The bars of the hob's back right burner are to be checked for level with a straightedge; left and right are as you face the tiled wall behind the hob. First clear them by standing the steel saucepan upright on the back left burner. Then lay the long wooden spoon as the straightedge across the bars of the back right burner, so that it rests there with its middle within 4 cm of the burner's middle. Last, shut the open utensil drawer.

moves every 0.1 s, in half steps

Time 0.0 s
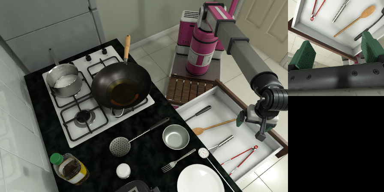C555 R602682334500600500403500525094e604640358

R498498501
R486498505496500501500
R464498512488498501500
R433498524480496503500
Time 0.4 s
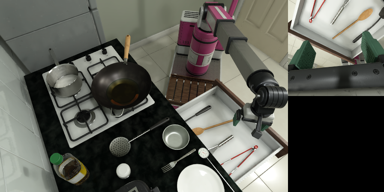C555 R597682336499600495403500524094e601640361

R408496533471494504500
R391496537465492506500
R388496537462492506500
R388496540463494507500
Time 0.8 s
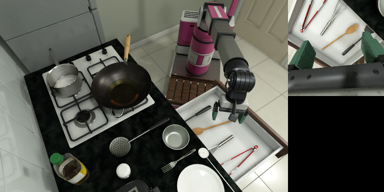C555 R578681342497596474402502519094e585642378

R388496540463494507500
R388494540463492507500
R388492540462492506500
R390490539464494504500
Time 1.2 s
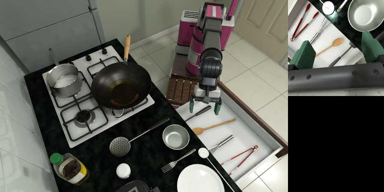C555 R553680352495584447401502513094e565646398

R391490540465494506500
R391488540463494507500
R390488543463494507500
R390488543475496506500
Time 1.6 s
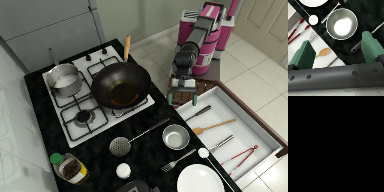C555 R533679359494570429400501508094e546652415

R390490546492500506500
R390490546505502506500
R391490547509504506500
R389488549511504505500
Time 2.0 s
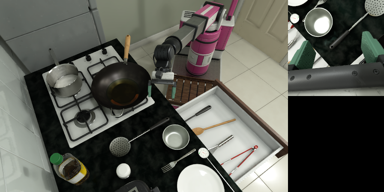C555 R508676370491570429400496509094e527651424

R391488550511504505500
R391488550512504506500
R392486549512504506500
R392484549510504507500
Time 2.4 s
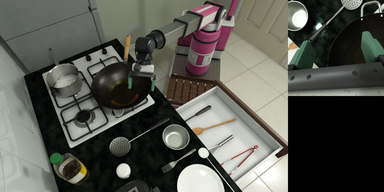C555 R485674381487575435401492511094e508646430

R391484550509506506500
R391484550509506506500
R392484549511504505500
R392484549510504507500
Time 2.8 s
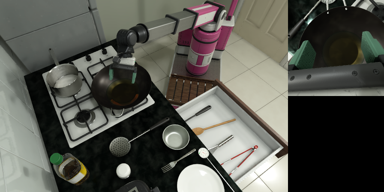C555 R463671391482578440402488513094e490642437

R391484550510504507500
R392484552509504506500
R393486551511504505500
R392488549511504505500
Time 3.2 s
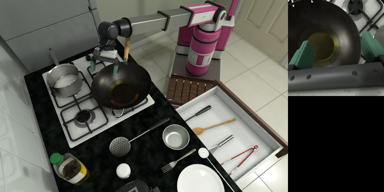C555 R441668402478581446403483515094e471637443

R391488547510504507500
R389492549510504507500
R390496546510506507500
R389500544511506505500
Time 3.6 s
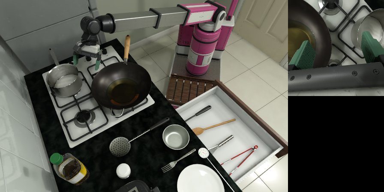C555 R418667412472584453404478516094e452635449

R389504544511504505491
R390508543510506500500
R393512541507512490478
R392516539507518480500
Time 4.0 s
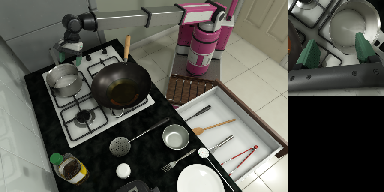C555 R395670421473588460404480521072e431635453

R394520538507522472487
R394524538506522468500
R397528536505522466490
R400528533505522469500
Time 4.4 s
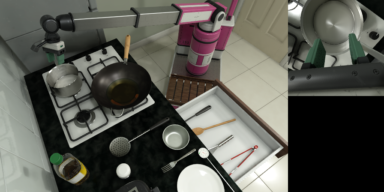C555 R373676429488593467406501535049e404636456

R408528527506520474496
R428524520505514479500
R452516513502510486500
R478506507501506492500
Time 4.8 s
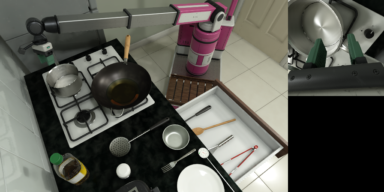C555 R360680432497595469411512544045e383640458

R494500502
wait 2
R502498499
hold
R502496499
R503494498
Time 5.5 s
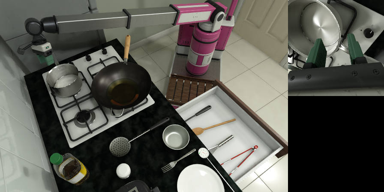C555 R359681433499595470411513545045e382640459

hold
R503496498
hold
hold
R505506504495502504500
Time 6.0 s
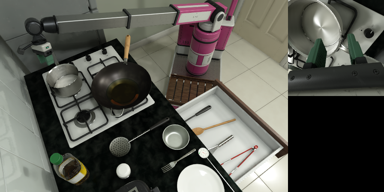C555 R359681433498595470411513545045e382640458

R506516508490506507500
R508532514483512510500
R508546514478514514500
R503566500483510510500
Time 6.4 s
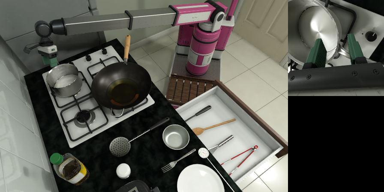C555 R361689435488590459414512550045e387648465

R497576482490504507500
R493568473
R495552476
R498526484
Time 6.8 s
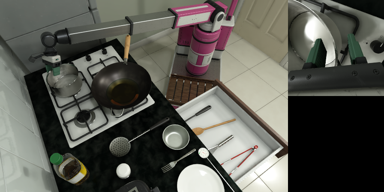C555 R359702431486589456414512550045e388662463

hold
hold
R503496500500500500460
R503496500500500500460
R502496499500500500460
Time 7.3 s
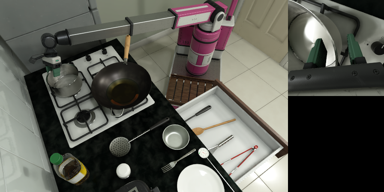C555 R359702430486589456414512550028e388663463

R502496499500500500460
R500498500500500500487
hold
R502498499
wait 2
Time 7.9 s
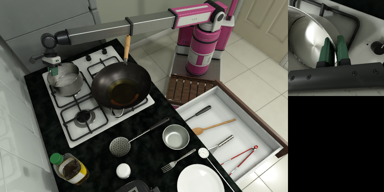C555 R359702430486589457414511550010e388663463

R502482499
R502462499500502500500
R507432500499510498500
R516414495498518497500
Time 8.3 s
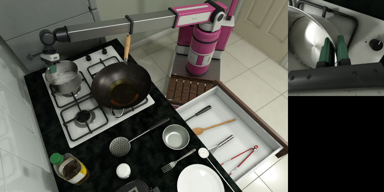C555 R360695430484589457417511554011e389658462

R527424476498528497500
R537450453500532497500
R546474434499530498500
R551484431499526498500
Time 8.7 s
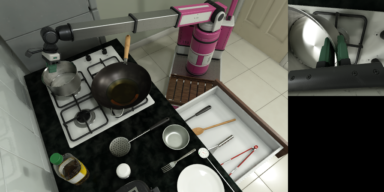C555 R367686420475589462430511571011e399648453

R554492428498524497500
R557494429498522497500
R558494430498522497500
R558494430499522498500
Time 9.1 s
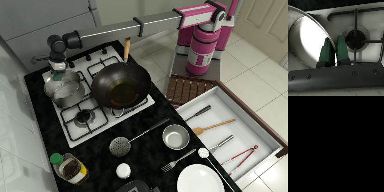C555 R376686408470589465441512580011e411649438

R558492433499522498500
R559494432498522497500
R560502436498526497500
R559516445498528497500
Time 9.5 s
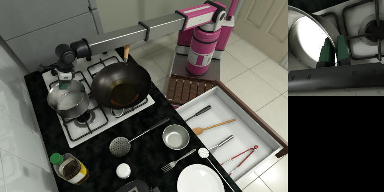C555 R389687393464589472459512590011e424649423

R554536463499524498500
R545550484499518498500
R530552498499510498500
R517542503
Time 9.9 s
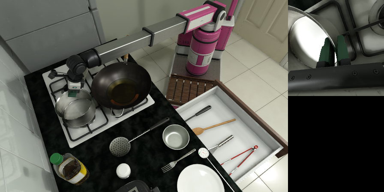C555 R397698390461589477470511595010e434658417

R507528502
R504516499
R503506500
hold
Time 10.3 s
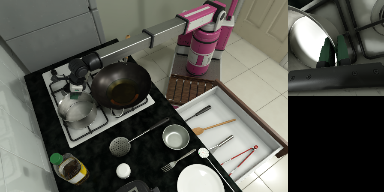C555 R397702390461589477470511595010e435663417

R503494500
hold
R502498499498502501526
hold
hold
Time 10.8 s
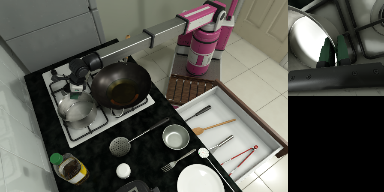C555 R397702390461589477470511595012e435663417

hold
hold
hold
R503494500
R511478505
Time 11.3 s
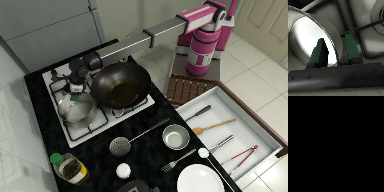C555 R397702390461589476470512595036e435663417

R521456509
R537430510504496502500
R552412507508492507500
R567408493514484512500
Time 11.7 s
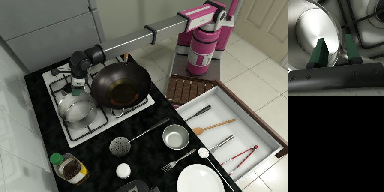C555 R404690391460589477468509594036e442652419

R576412482520478517500
R578418475523476521500
R582420473523474521500
R580424474523474521500
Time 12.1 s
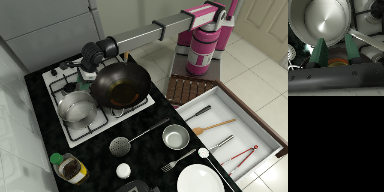C555 R419673387452586483453491588036e460639413

R582428473523474521500
R582440477523474521500
R583450479523474521500
R586462482523474521500
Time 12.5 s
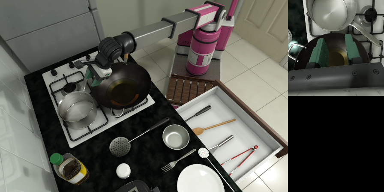C555 R436661382442580487440469574036e479630407

R587474483522478516500
R597490486513492501500
R608504488503508483500
R613522492498518474500
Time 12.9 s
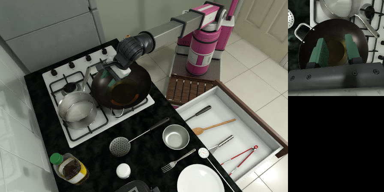C555 R452658380440579489436460566036e497628403

R615536495498520470500
R609550500498520470500
R607558501498520470500
R601564503497520472500
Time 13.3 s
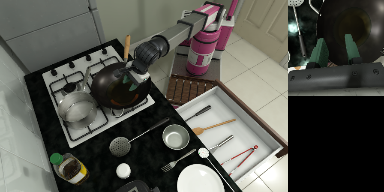C555 R478668379458591496440476576036e511632401

R601566503497518472500
R601568503497518472500
R598568502497518472500
R598566502497518472500
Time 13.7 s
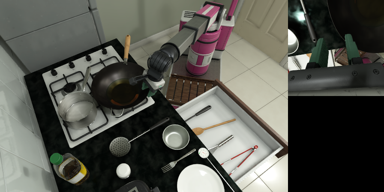C555 R498682380475597498447488584036e522642401

R600566504497518472500
R601566503497518472500
R601564503498518474500
R600564501497518475500
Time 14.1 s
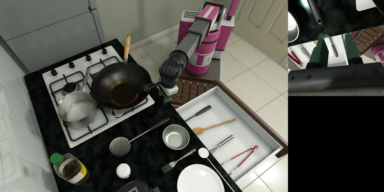C555 R516694380491600498455498589036e533653402

R599564500496518474500
R599564497497516472500
R600562494497516472500
R599564492497518472500
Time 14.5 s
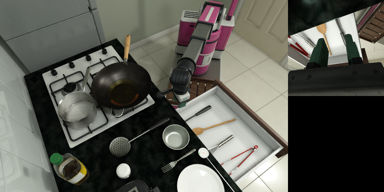C555 R537707380509600496467507594036e544666404

R599562490498516474500
R598562488502510476500
R599560487509502479500
R598562485513496481500
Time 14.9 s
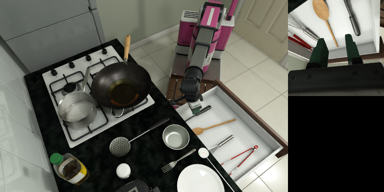C555 R560722377528596496478510597036e555679402

R597560484513492481500
R597560481513492481500
R596558479516494481500
R588554478514494482500
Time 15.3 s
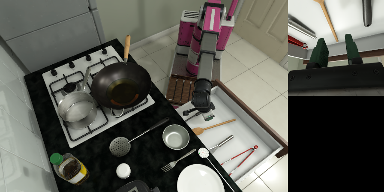C555 R580735373540591507474504597036e567693394

R577546481511494485500
R555534484506496488500
R536520491504498492500
R516508495
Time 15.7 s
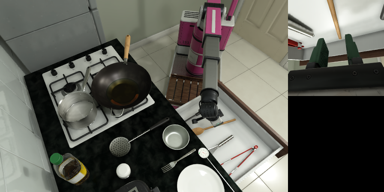C555 R591742370547587513471501596036e575701388

R504502499502500499500
hold
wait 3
R496498501
hold
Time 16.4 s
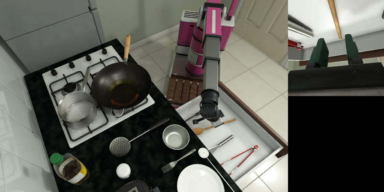C555 R593743370548587514471500596036e576702387

hold
hold
R498516501
R498538501
